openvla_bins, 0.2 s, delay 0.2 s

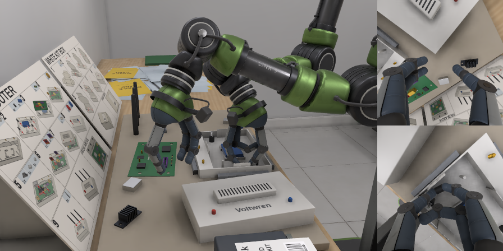R 133 86 837, -4 98 19, -86 -13 49, 0, tips 0 -16 148, 12 12 147, -12 -22 98. L -30 70 695, 0 93 37, -68 27 -68, 48, tips 0 33 145, 12 -32 146, -12 -32 146. Base. Camera 435, -1 -93 -38

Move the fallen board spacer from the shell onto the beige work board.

127 118 125 119 124 137 1 128 128 128 128 128 128 128 128 128 128 128 128 128 128 128 98 128 128 128 128 128 128 128 128 128 128 128 128
